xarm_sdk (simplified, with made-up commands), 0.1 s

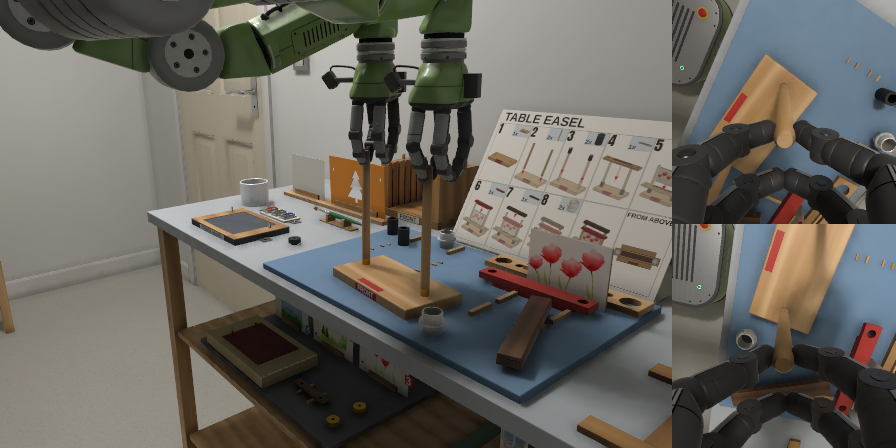R 524 -74 223, 0 0 -100, 97 25 0, 9, tips 18 -12 147, 18 12 147, -18 7 143, -18 -5 144. L 548 86 223, 1 0 -100, 88 47 1, 8, tips 19 12 146, 18 -12 146, -18 -5 143, -18 6 143. Base. Camera -61 -593 381, 58 76 -29, 79 -62 -2
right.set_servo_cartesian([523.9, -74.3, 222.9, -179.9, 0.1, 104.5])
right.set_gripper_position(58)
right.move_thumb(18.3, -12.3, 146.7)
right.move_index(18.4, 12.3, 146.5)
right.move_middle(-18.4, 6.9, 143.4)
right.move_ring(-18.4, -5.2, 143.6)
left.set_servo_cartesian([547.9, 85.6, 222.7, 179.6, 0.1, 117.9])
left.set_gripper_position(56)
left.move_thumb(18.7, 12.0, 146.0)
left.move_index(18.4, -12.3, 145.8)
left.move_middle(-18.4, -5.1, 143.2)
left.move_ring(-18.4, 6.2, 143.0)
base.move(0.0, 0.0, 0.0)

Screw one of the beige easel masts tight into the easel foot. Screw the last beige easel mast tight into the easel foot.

right.set_servo_cartesian([515.6, -74.0, 222.2, -179.8, 0.1, 76.2])
right.set_gripper_position(0)
right.move_thumb(18.1, -1.8, 142.0)
right.move_index(18.4, -2.3, 140.6)
right.move_middle(-18.4, 1.7, 141.6)
right.move_ring(-18.4, 1.8, 140.6)
left.set_servo_cartesian([539.4, 84.1, 221.9, 179.8, 0.0, 89.6])
left.set_gripper_position(0)
left.move_thumb(18.6, -0.7, 140.2)
left.move_index(18.4, 5.1, 137.9)
left.move_middle(-18.4, 5.1, 138.2)
left.move_ring(-18.4, -3.9, 138.0)
base.move(-0.1, 0.0, 0.0)
